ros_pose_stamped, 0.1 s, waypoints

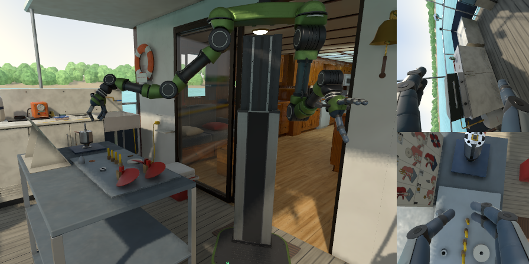R 188 -935 256, -18 -33 -92, -92 39 4, 28, tips 0 -23 146, 12 22 146, -12 22 147. L 495 312 332, 91 20 -37, -36 -8 -93, 126, tips 0 75 145, 12 -74 147, -12 -74 147. Base. Camera 1421 -12 456, -95 -23 -20, -24 97 0
right_pose: {position: {x: 0.1879, y: -0.9349, z: 0.2559}, orientation: {x: 0.544, y: -0.816, z: 0.089, w: 0.172}}
right_gripper: {position: 0.0276}
right_thumb: {thumb_x: 0.0000, thumb_y: -0.0230, thumb_z: 0.1456}
right_index: {index_x: 0.0115, index_y: 0.0219, index_z: 0.1464}
right_middle: {middle_x: -0.0115, middle_y: 0.0216, middle_z: 0.1470}
left_pose: {position: {x: 0.4952, y: 0.3123, z: 0.3316}, orientation: {x: -0.644, y: 0.518, z: -0.351, w: 0.439}}
left_gripper: {position: 0.1261}
left_thumb: {thumb_x: 0.0000, thumb_y: 0.0752, thumb_z: 0.1454}
left_index: {index_x: 0.0115, index_y: -0.0740, index_z: 0.1466}
left_middle: {middle_x: -0.0115, middle_y: -0.0740, middle_z: 0.1466}
base: {forward: 0.0000, left: 0.0000, turn_left: 0.000}

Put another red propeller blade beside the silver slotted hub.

right_pose: {position: {x: 0.2053, y: -0.8792, z: 0.2559}, orientation: {x: 0.525, y: -0.838, z: 0.065, w: 0.133}}
right_gripper: {position: 0.0284}
right_thumb: {thumb_x: 0.0000, thumb_y: -0.0230, thumb_z: 0.1455}
right_index: {index_x: 0.0115, index_y: 0.0215, index_z: 0.1463}
right_middle: {middle_x: -0.0115, middle_y: 0.0215, middle_z: 0.1471}
left_pose: {position: {x: 0.4949, y: 0.3119, z: 0.3318}, orientation: {x: -0.645, y: 0.518, z: -0.351, w: 0.439}}
left_index: {index_x: 0.0115, index_y: -0.0741, index_z: 0.1465}
left_middle: {middle_x: -0.0115, middle_y: -0.0741, middle_z: 0.1465}
base: {forward: -0.0002, left: -0.0004, turn_left: 0.000}
